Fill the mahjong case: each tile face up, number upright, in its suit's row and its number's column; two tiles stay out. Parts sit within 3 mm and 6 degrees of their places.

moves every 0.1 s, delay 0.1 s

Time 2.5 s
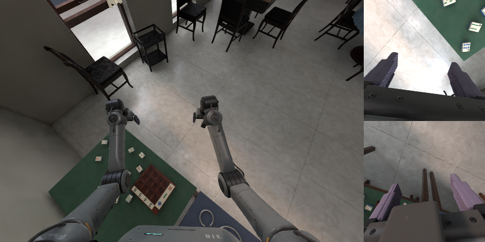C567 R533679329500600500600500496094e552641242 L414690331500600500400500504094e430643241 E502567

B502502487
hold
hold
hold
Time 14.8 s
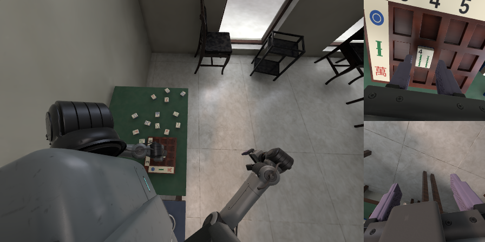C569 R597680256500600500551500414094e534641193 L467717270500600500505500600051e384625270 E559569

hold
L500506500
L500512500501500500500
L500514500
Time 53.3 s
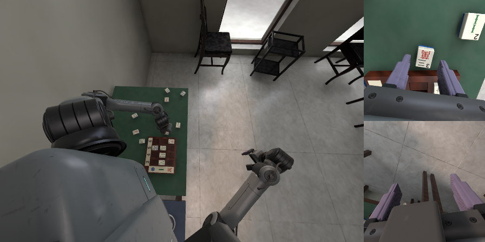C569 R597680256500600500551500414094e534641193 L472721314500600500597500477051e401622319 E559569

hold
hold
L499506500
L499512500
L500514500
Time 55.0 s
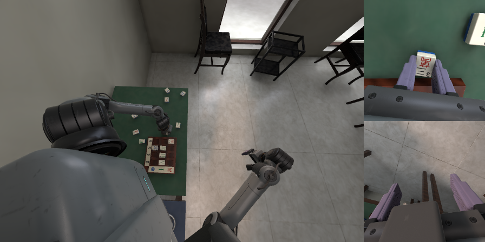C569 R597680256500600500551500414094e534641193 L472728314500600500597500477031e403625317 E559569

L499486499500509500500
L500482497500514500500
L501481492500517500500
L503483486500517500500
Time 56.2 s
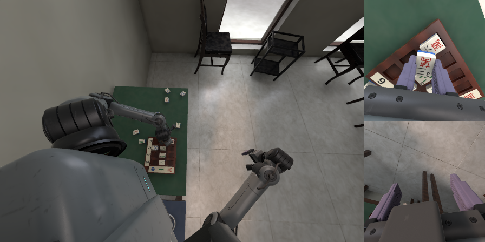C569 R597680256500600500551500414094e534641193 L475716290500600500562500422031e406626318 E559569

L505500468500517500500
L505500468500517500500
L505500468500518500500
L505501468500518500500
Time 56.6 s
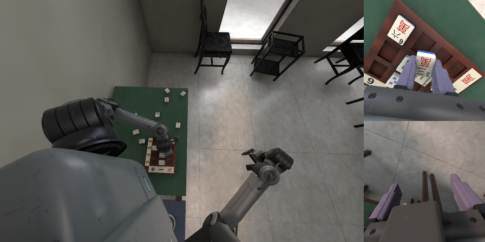C569 R597680256500600500551500414094e534641193 L478716276500600500539500408031e410631314 E559569

L505502469500517500500
L504502472499517500500
L503503475499517500500
L503503482500514500500
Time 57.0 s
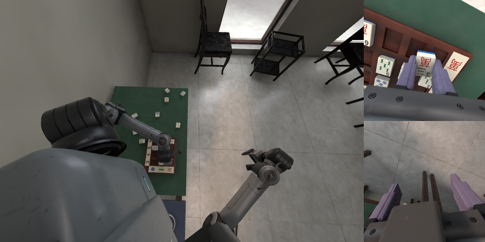C569 R597680256500600500551500414094e534641193 L480717262500600500513500401031e417636311 E559569

L502502488500511500500
hold
L500500499
L500500500500500500500
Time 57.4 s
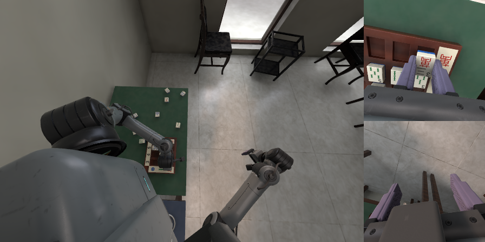C569 R597680256500600500551500414094e534641193 L480718257500600500496500400031e421638311 E559569

hold
L500500500
L500505500
L500511499
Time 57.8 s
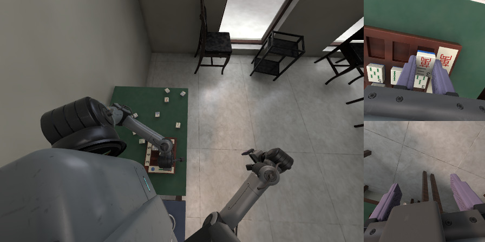C569 R597680256500600500551500414094e534641193 L480718257500600500496500400031e422638311 E559569

L500512499
L500511500
L500509501
L500506500500500500510
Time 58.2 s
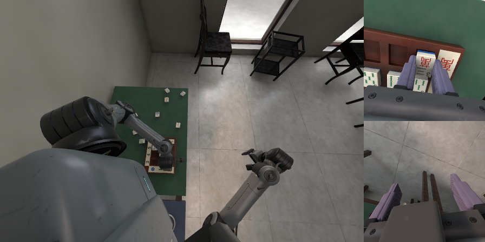C569 R597680256500600500551500414094e534641193 L480723257500600500496500400031e425637314 E559569

L500502500500500500508
hold
hold
hold
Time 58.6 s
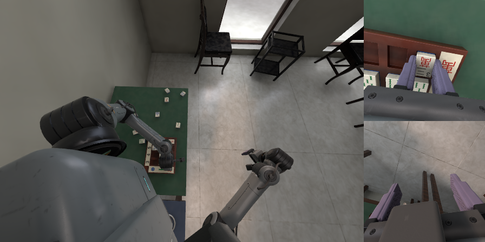C569 R597680256500600500551500414094e534641193 L481724257500600500497500400031e426637314 E559569

hold
hold
hold
L500496500
L499491500
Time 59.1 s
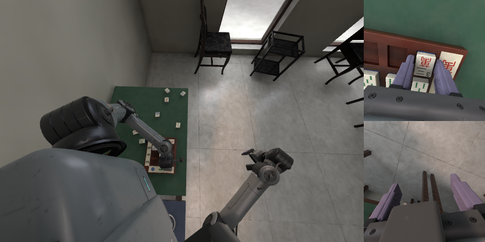C569 R597680256500600500551500414094e534641193 L480724257500600500497500400039e426637315 E559569

L495489503e489499497
L491490507500499500512
L482492513500498500500
L474495519500497500500
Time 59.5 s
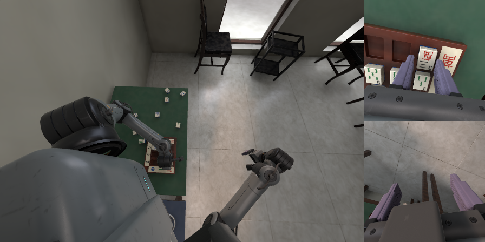C569 R597680256500600500551500414094e534641193 L477719259500600500498500400039e420634317 E559569

L465498525500497500500
L460499528500497500500
L459500530500497500500
L460500529500497500500
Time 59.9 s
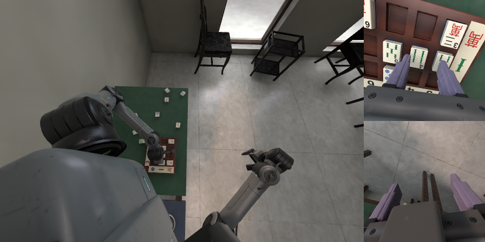C569 R597680256500600500551500414094e534641193 L462718270500600500502500400051e412618331 E559569

L459500529500498500500
L459500529500498500500
L459501530500497500500
L460503529500497500500
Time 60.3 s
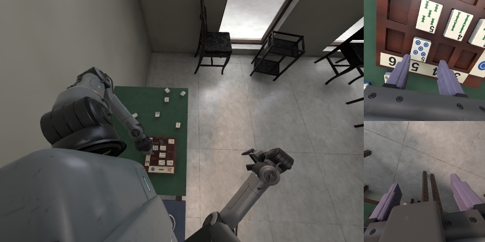C569 R597680256500600500551500414094e534641193 L446718281500600500505500400051e406605337 E559569

L463504526500497500500
L469504522500497499500
L477504516
L485503510500499500500
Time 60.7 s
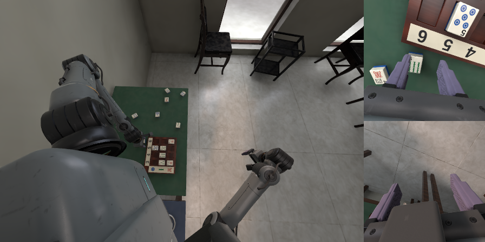C569 R597680256500600500551500414094e534641193 L430720293500600500510500401051e402593340 E559569

L493502505
hold
hold
hold
L501500500
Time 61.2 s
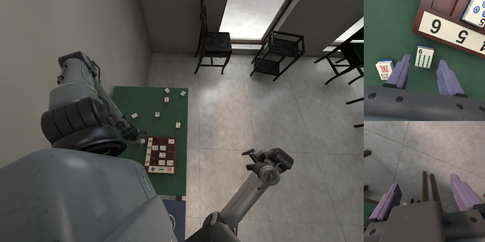C569 R597680256500600500551500414094e534641193 L426721296500600500511500401051e401591341 E559569

L501503500
L500509500
L500513500
L500514501
L500512501500500500460
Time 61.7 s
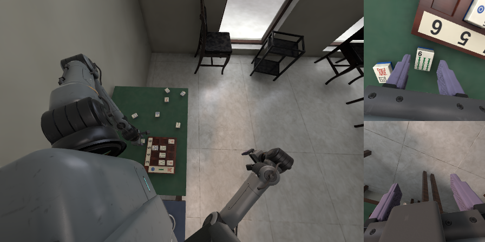C569 R597680256500600500551500414094e534641193 L426724296500600500511500401051e401594340 E559569

L500508500500500500460
L500505500500500500460
L500502500500500500460
L500500500500500500468
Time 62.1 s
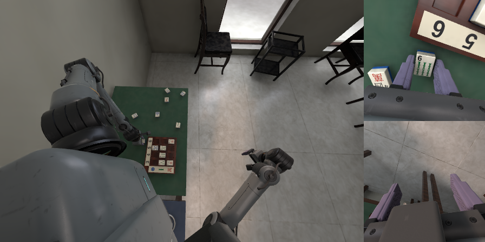C569 R597680256500600500551500414094e534641193 L426728296500600500511500401031e402597339 E559569

hold
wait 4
L500493500500495500500
L501486500500490500500
L505482500500486500500
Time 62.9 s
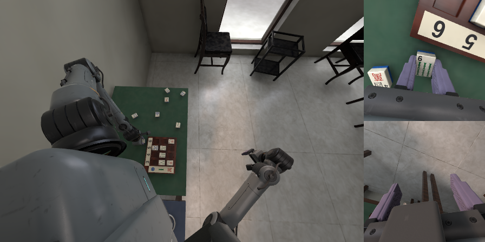C569 R597680256500600500551500414094e534641193 L426727296500600500514500401031e401596339 E559569

L511481500500482500500
L520483499500481500500
L530486500500481500500
L539490499500481500500
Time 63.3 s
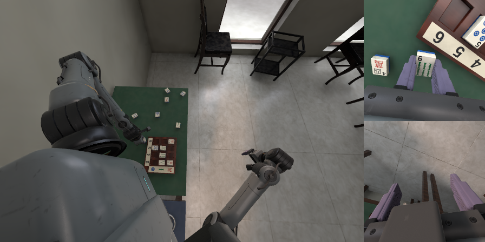C569 R597680256500600500551500414094e534641193 L431719296500600500538500408031e401591341 E559569

L545494499500481500500
L547498499500481500500
L547500499500481501500
L542502499500481501500
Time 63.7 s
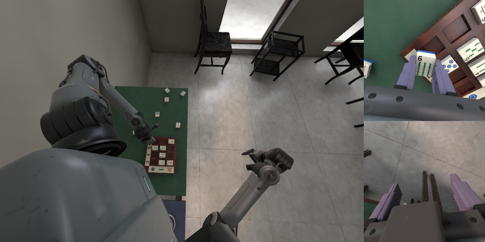C569 R597680256500600500551500414094e534641193 L450716295501600500563500423031e406598341 E559569

L536503499500481500500
L526503499500481500500
L516502500500480500500
L508501500500474500500
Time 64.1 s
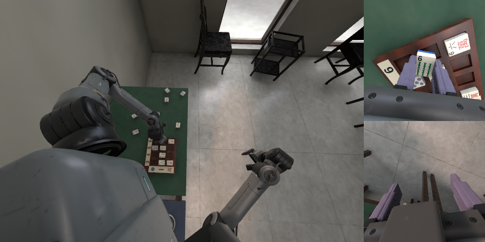C569 R597680256500600500551500414094e534641193 L465717295500600500583500444031e413609338 E559569

L502501500500467500500
L500500500500459500500
L500500500500453500500
L499500499500450500500
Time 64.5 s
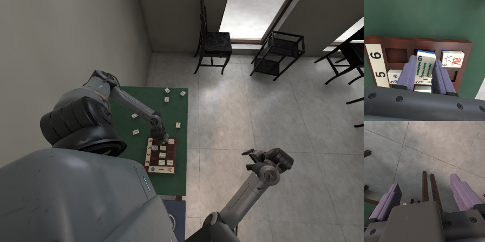C569 R597680256500600500551500414094e534641193 L468718295500600500600500490031e412611336 E559569

L499500499500449500500
L500500500500450500500
L500500500500450500500
L500500500500449500500
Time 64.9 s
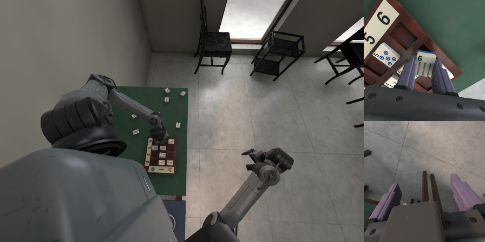C569 R597680256500600500551500414094e534641193 L468718295500600500579500562031e409613333 E559569

L500500500500451500500
L500500500500459500500
L500500500500470500500
L500500500500484500500
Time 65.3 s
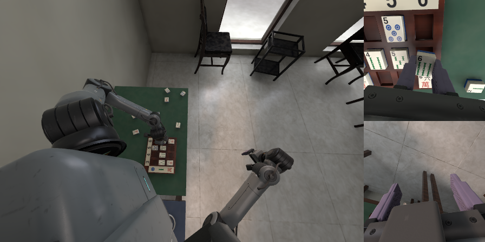C569 R597680256500600500551500414094e534641193 L467718295500600500519500598031e405615329 E559569

L500500500500495500500
L500499501500499500500
hold
L500500500
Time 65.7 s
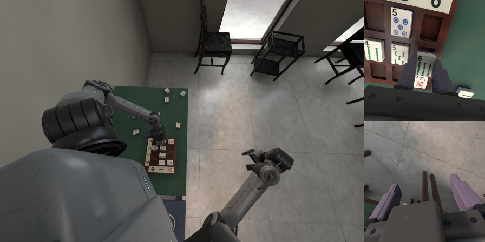C569 R597680256500600500551500414094e534641193 L467718295500600500504500600031e404616328 E559569

L500501499
L500506500
L500511501
L500512500
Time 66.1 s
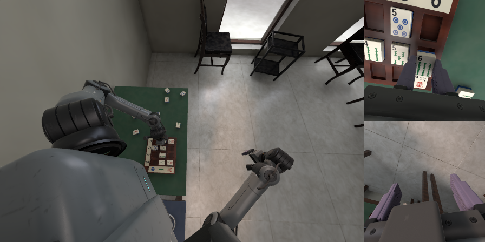C569 R597680256500600500551500414094e534641193 L467719295500600500504500600031e404616328 E559569

L500511500
L501509500
L501506500500499500510
L500503500500499500508
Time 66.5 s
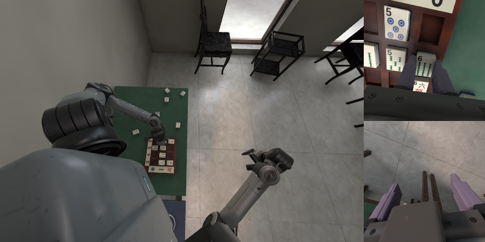C569 R597680256500600500551500414094e534641193 L468724295500600500504500600031e405618326 E559569

hold
hold
hold
hold
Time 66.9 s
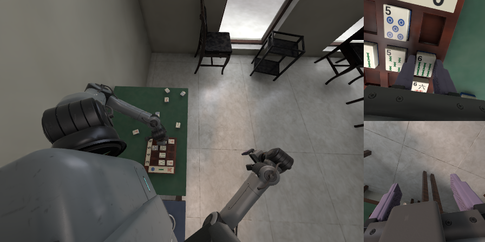C569 R597680256500600500551500414094e534641193 L468724295500600500503500600040e405618326 E559569

hold
hold
L500495500
L499490501
L495488504500498500500
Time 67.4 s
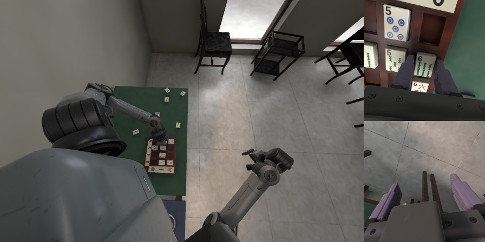C569 R597680256500600500551500414094e534641193 L468723295500600500503500600039e404617327 E559569

L491489508500495500512
L482492515500493500500
L474495522500491500500
L466498529500491500500
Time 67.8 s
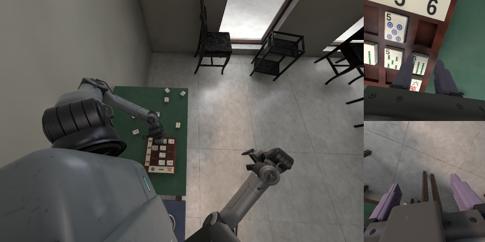C569 R597680256500600500551500414094e534641193 L463719298500600500497500600039e402611330 E559569

L461499533500491500500
L460500535500490500500
L460500534500490500500
L460500534500491500500
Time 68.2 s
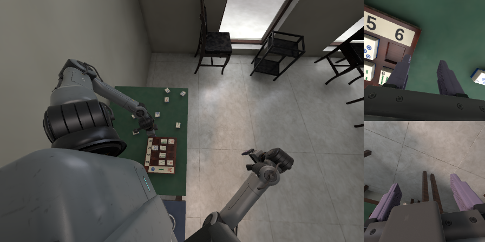C569 R597680256500600500551500414094e534641193 L447718312500600500482500598051e397594337 E559569

L459500535500491500500
L459500534500490500500
L459500534500490500500
L460501534500491500500
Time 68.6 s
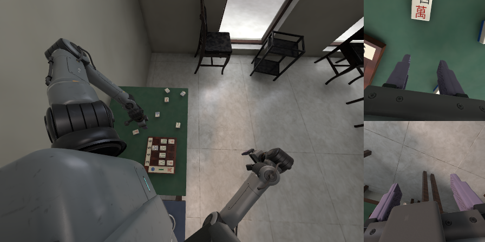C569 R597680256500600500551500414094e534641193 L429718328500600500468500595051e399580343 E559569

L461502534501491500500
L464504530501491500500
L469505526500491500500
L477504519500492500500
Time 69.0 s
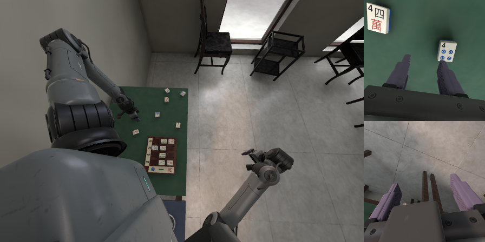C569 R597680256500600500551500414094e534641193 L412719342500600500455500589051e401575345 E559569

L485503512500494500500
L493502506500496500500
hold
hold
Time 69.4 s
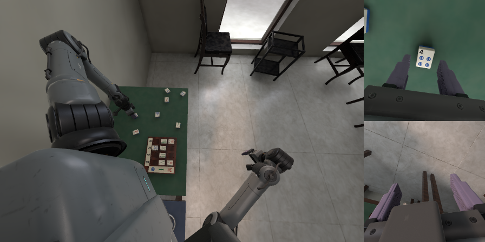C569 R597680256500600500551500414094e534641193 L405721348500600500446500584051e400575344 E559569

hold
L500506499
L500512500
L500514500500501500500
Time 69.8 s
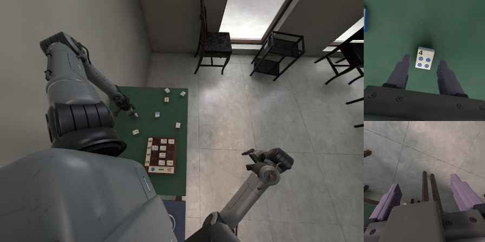C569 R597680256500600500551500414094e534641193 L405723348500600500446500584051e400576344 E559569

L500513500500501500460
L500510500500500500460
L500507500500500500460
L500503500
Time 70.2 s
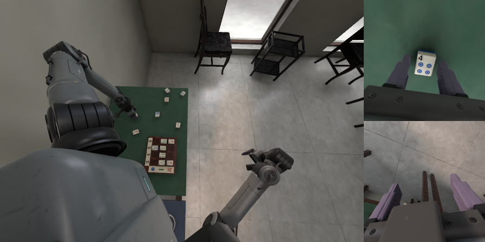C569 R597680256500600500551500414094e534641193 L405728348500600500447500585051e397582341 E559569

hold
L500500500500500500460
hold
hold
hold
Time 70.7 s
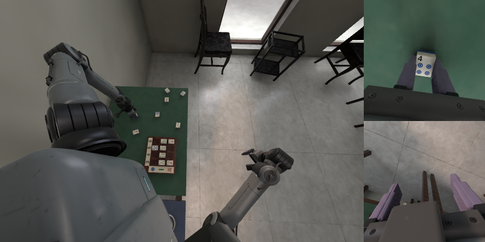C569 R597680256500600500551500414094e534641193 L405728348500600500447500585031e397583340 E559569

hold
L500493500500502500500
L501486499500504500500
L503482496500506500500
L506481490500507500500
